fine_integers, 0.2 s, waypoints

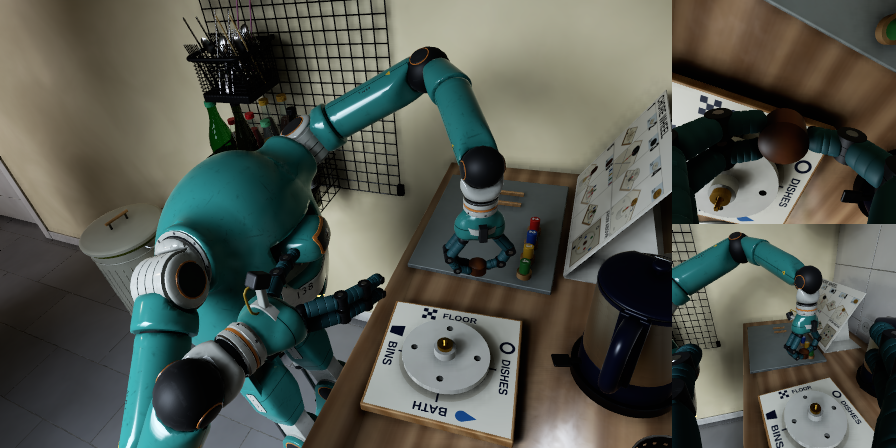R 344 -217 353, 22 97 -7, 98 -21 4, 126, tips 0 -75 146, 12 74 147, -12 74 147. L 477 95 117, -1 0 -100, 92 38 -1, 26, tips 0 23 129, 12 -20 130, -12 -20 131. Base. Camera 616 -606 777, -43 68 -59, 89 44 -15
34371,-21733,35297,-14121,-11791,-13564,12610,0,-7490,14558,1151,7363,14674,-1152,7363,14674,47667,9476,11677,-17441,-26081,92,2570,0,2295,12946,1151,-1957,13049,-1151,-2013,13095,0,0,0

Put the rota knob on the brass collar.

34369,-21731,35303,-14120,-11791,-13566,12610,0,-7487,14560,1151,7360,14675,-1151,7360,14675,47460,7322,11677,-15343,-27373,97,1074,0,1800,12787,1152,-1583,12908,-1152,-1436,12880,5,-10,0
